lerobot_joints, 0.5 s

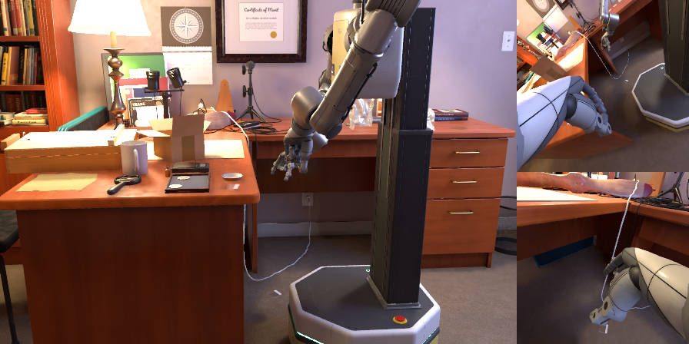R joints -15 65 -52 124 151 70 -27, 276 -396 631, 45 20 -87, 46 -89 4, 55, tips 11 2 134, 16 100 136, 7 47 80, -11 43 71. L joints 66 100 -127 128 -35 14 68, 299 329 831, 0 0 -100, -17 98 0, 0, tips 19 -44 121, 20 -59 122, 7 -49 66, -11 -47 58. Torso joints 714. Camera 516 1695 1186, -7 -97 -25, -100 7 0
{"right_j1.pos": -15.2, "right_j2.pos": 65.4, "right_j3.pos": -51.9, "right_j4.pos": 124.4, "right_j5.pos": 151.5, "right_j6.pos": 70.3, "right_j7.pos": -27.1, "right_grip.pos": 53, "right_thumb_x.pos": 10.6, "right_thumb_y.pos": 1.9, "right_thumb_z.pos": 133.7, "right_index_x.pos": 16.4, "right_index_y.pos": 100.3, "right_index_z.pos": 135.6, "right_middle_x.pos": 6.9, "right_middle_y.pos": 46.7, "right_middle_z.pos": 80.3, "right_ring_x.pos": -10.7, "right_ring_y.pos": 43.2, "right_ring_z.pos": 70.9, "left_j1.pos": 66.0, "left_j2.pos": 100.4, "left_j3.pos": -126.6, "left_j4.pos": 128.3, "left_j5.pos": -34.7, "left_j6.pos": 14.1, "left_j7.pos": 68.1, "left_grip.pos": 0, "left_thumb_x.pos": 18.7, "left_thumb_y.pos": -43.7, "left_thumb_z.pos": 120.6, "left_index_x.pos": 20.4, "left_index_y.pos": -59.5, "left_index_z.pos": 122.0, "left_middle_x.pos": 6.9, "left_middle_y.pos": -48.7, "left_middle_z.pos": 65.6, "left_ring_x.pos": -10.9, "left_ring_y.pos": -46.8, "left_ring_z.pos": 58.5, "t1.pos": 713.7}

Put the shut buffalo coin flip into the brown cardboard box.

{"right_j1.pos": -11.8, "right_j2.pos": 66.7, "right_j3.pos": -55.2, "right_j4.pos": 107.7, "right_j5.pos": 156.4, "right_j6.pos": 55.7, "right_j7.pos": -28.2, "right_grip.pos": 53, "right_thumb_x.pos": 10.9, "right_thumb_y.pos": 1.3, "right_thumb_z.pos": 133.8, "right_index_x.pos": 16.4, "right_index_y.pos": 100.1, "right_index_z.pos": 135.6, "right_middle_x.pos": 6.9, "right_middle_y.pos": 46.7, "right_middle_z.pos": 80.4, "right_ring_x.pos": -10.6, "right_ring_y.pos": 43.2, "right_ring_z.pos": 70.3, "left_j1.pos": 66.1, "left_j2.pos": 100.4, "left_j3.pos": -126.7, "left_j4.pos": 128.3, "left_j5.pos": -34.7, "left_j6.pos": 14.1, "left_j7.pos": 68.1, "left_grip.pos": 0, "left_thumb_x.pos": 23.2, "left_thumb_y.pos": -66.3, "left_thumb_z.pos": 108.3, "left_index_x.pos": 25.1, "left_index_y.pos": -36.7, "left_index_z.pos": 106.6, "left_middle_x.pos": 6.9, "left_middle_y.pos": -48.0, "left_middle_z.pos": 69.3, "left_ring_x.pos": -10.9, "left_ring_y.pos": -45.7, "left_ring_z.pos": 61.4, "t1.pos": 713.7}
